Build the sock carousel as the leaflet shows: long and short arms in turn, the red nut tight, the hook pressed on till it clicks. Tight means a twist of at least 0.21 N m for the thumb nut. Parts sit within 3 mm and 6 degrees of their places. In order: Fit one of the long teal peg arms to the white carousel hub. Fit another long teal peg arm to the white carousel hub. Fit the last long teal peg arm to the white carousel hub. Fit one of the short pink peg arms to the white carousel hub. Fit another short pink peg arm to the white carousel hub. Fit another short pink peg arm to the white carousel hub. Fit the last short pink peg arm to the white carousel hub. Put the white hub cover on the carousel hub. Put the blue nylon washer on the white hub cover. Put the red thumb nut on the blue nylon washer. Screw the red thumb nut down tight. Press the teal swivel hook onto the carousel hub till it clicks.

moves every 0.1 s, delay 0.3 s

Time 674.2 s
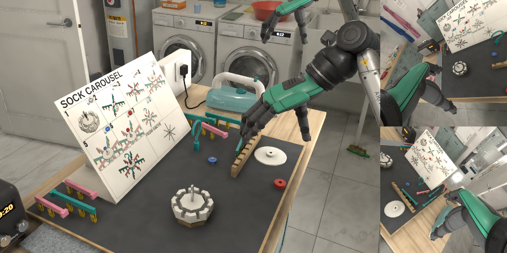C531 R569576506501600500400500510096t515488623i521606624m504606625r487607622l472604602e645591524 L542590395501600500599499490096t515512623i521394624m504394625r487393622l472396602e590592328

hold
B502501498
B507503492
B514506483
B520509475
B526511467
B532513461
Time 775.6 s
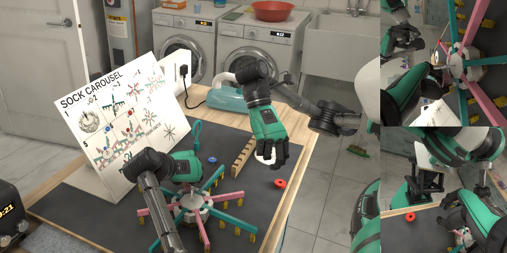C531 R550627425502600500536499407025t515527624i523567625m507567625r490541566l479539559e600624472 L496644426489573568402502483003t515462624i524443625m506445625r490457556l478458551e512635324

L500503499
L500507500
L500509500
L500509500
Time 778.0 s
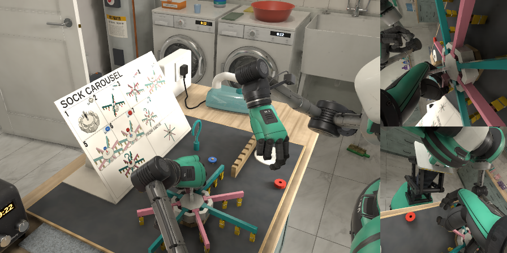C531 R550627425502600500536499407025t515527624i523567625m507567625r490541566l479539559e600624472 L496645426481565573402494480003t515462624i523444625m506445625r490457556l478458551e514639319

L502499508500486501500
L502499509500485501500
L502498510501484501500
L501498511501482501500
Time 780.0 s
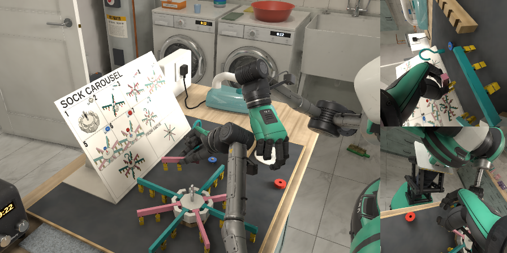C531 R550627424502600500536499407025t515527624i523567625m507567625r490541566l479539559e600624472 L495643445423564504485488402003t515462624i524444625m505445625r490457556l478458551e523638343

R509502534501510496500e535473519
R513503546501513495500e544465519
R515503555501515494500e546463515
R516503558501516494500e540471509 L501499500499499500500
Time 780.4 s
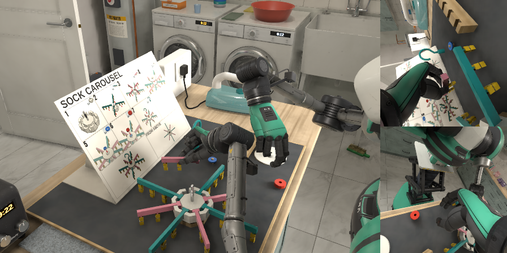C531 R552628432505600501529499404034t515522624i523571625m507571625r490541566l479539559e607618477 L495644445423564504485488402003t515462624i524444625m505445625r490457556l478458551e523638343

R515504557501517493500e531481504 L501499503499498501500
R514503554501516493500 L502497506499497502500e498491508
R513503547501513494500 L502500508498493503500e496484512
R511502537501510496500 L502504508497490504500e497483516
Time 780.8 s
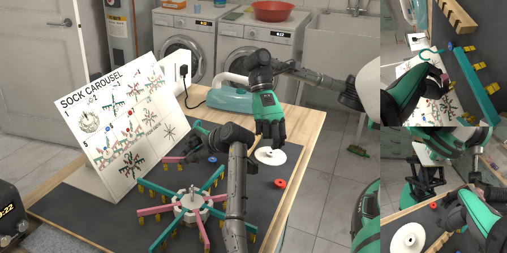C531 R558629455514599500506499400035t515522624i523572625m507572625r490541566l479539559e624606481 L495643446423563503486487402003t515462624i524444625m505445625r490457556l478458551e523637344

R507502526501507497500 L502507506497492504500e499488512
R504501516500504498500 L501507503e498493505
R502500507500502499500 L500504500500499501500e498497501
hold
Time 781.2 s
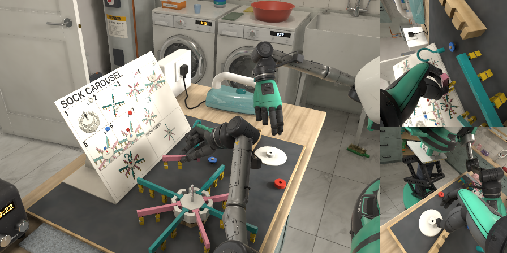C531 R563630472520598497490499400035t515522624i523572625m507572625r490541566l479539559e629603481 L496644449420559492498483401003t515462624i524444625m505445625r490457556l478458551e522631349

R500499500
hold
L500500500
L500502500
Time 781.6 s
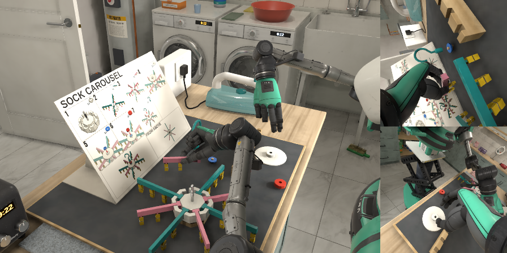C531 R563630473521598497488499401035t515522624i523572625m507572625r490541566l479539559e629603481 L496646449419559491499483401003t515462624i524444625m505445625r490457556l478458551e522631349

L500503500e497496499
L501505499e494494498
L500506499e494494497
L501507499e496496498
L500504500e496495499
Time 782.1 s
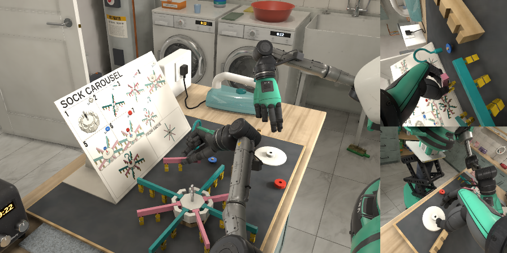C531 R563630474521598497489499401035t515522624i523572625m507572625r490541566l479539559e629603481 L496646449419558491499483401003t515462624i524444625m505445625r490457556l478458551e520629349

L500504500e496495499
Lt500489496i499506498m500506497e496495499
Lt500496499i500502499m500502499
Lt500501500i500499500m500499500
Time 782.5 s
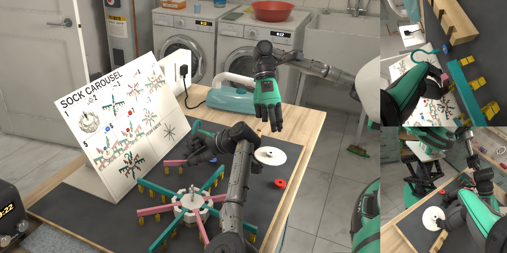C531 R563630474521598497489499401035t515522624i523572625m507572625r490541566l479539559e629603481 L496649449419558491499483401003t515462624i524444625m505445625r490457556l478458551e519628348

Li500498500m500499500
Lt501501500i500498500m500498500
L500500500t501502500i500497500m500498500
Lt501506500i500494500m500493500r500501502l500501501
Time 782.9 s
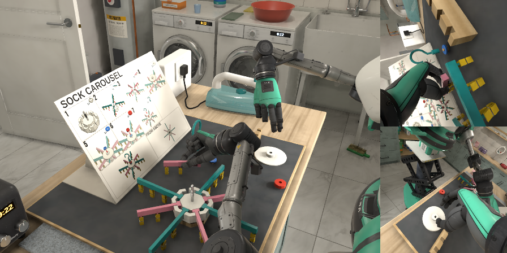C531 R563630474521598497489499401035t515522624i523572625m507572625r490541566l479539559e629603481 L496649449419559491499483401005t514464624i524443625m505444625r490457556l478458551e518627348

Lt500508500i500492500m500491500l501502504
Li500495501r500500505l500501503
Lm501497500r500501503l501502505
Li500499500m501499500r500501506l500500503
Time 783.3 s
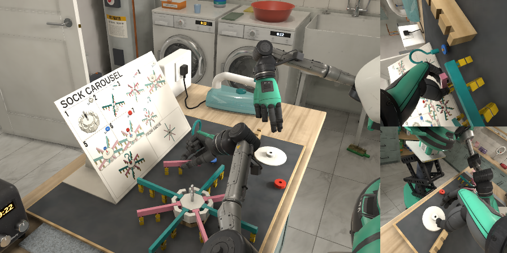C531 R563630474521598497489499401035t515522624i523572625m507572625r490541566l479539559e629603481 L496650449419559491499483401011t515466624i524439625m505441625r490458556l478458551e518627348

Lt500501500r500501505l500500503
Lr500501504l500500502
Lr500500502
L500498500
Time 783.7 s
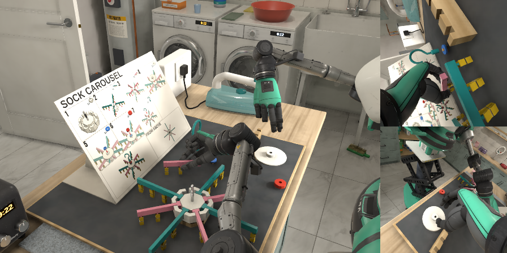C531 R563630474521598497489499401035t515522624i523572625m507572625r490541566l479539559e629603481 L496649449419559491499483401023t515472624i524434626m506434625r490459561l478460557e518627348

L500492500r500500501l501500501e494491501
L500485500501499498500e490484501
L498483499503497487500l501501501e492487500
L496484499506496475500
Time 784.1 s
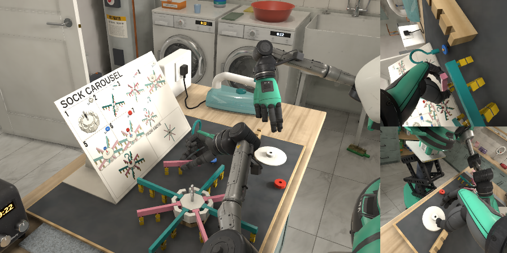C531 R563630474521598497489499401035t515522624i523572625m507572625r490541566l479539559e629603481 L496648449419559491499483401024t515473624i524434625m506434625r490460566l478460559e517625348

L495487499507495469500e495493497
L495488500507495468500e493490497
L494488500507495470500e495493498
L495490500507496473500e498499498
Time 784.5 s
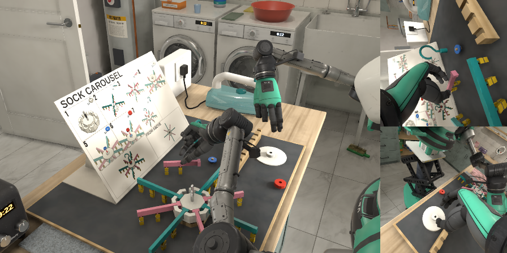C531 R563630474521598497489499401035t515522624i523572625m507572625r490541566l479539559e629603481 L496643449440580492500490400024t515473624i524433625m506434625r490460566l479461560e515621348

L496493499505497480500
L497495499503498487500
hold
hold
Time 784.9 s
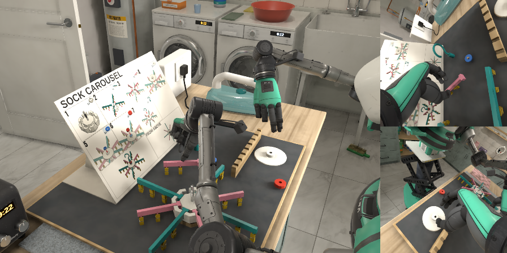C531 R563630474521598497489499401035t515522624i523572625m507572625r490541566l479539559e629603481 L495640449472596498503498400024t515473624i524433625m506434625r490460566l479461560e513620347

L501500500500500500500
hold
L500500500
L500504500500499500500
L500508500500498500500
L501513500500498500500
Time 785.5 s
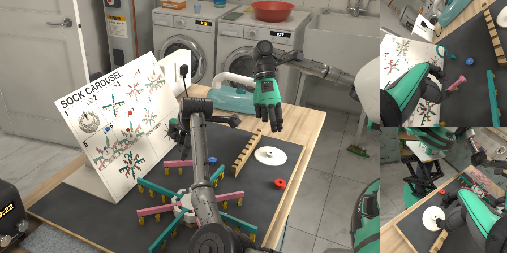C531 R563630474521598497489499401035t515522624i523572625m507572625r490541566l479539559e629603481 L495639449480598499505500400024t515473624i524433625m506434625r490460566l479461560e513620347

L500515500500498500500
L500515500
L500511500t500497500i500502500m500503500
L500507500t500495500i500504500m500505500
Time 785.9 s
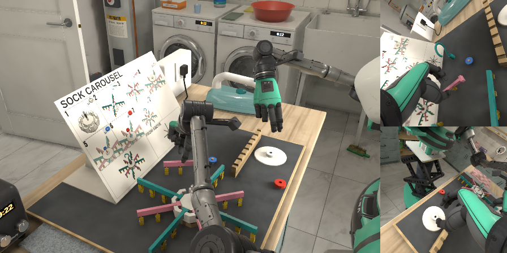C531 R563630474521598497489499401035t515522624i523572625m507572625r490541566l479539559e629603481 L495642449480598498507500400024t515473624i524433625m506434625r490460566l479461560e514621347

L500504500t500495500
Lt500495500i500504500m500505500
Lt500496500i500504500m500505500
Lt500496500i500504500m500505500
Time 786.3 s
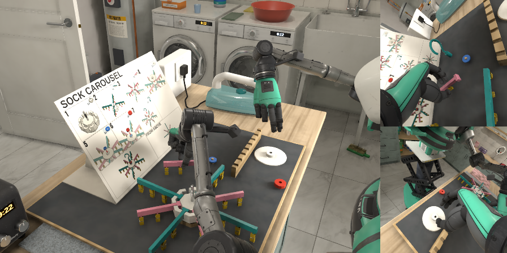C531 R563630474521598497489499401035t515522624i523572625m507572625r490541566l479539559e629603481 L495647449480598498508500400020t515470624i524435625m506436625r490460566l479461560e515623346

L500499499t500496500i500504500m500505500
L500497499t500495500i500504500m500505500
L500494500t500500499i500505500m500501500
L500488500t500495498i499502499m500503498
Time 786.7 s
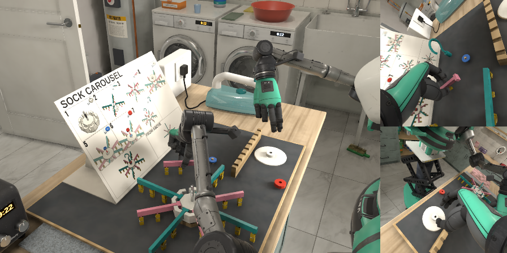C531 R563630474521598497489499401035t515522624i523572625m507572625r490541566l479539559e629603481 L495648449480598498508500400008t515464625i524441625m506443625r490460566l479461560e515624346

L500484500t501486495i498504498m499506496r500500498l500499498
L501479500t502477492i498507497m499510495r500500497l501500497
L501477500t503476491i498509496m499511495r500500497l501500497
L501480500t502478491i498510496r500500497l501500497e496487502
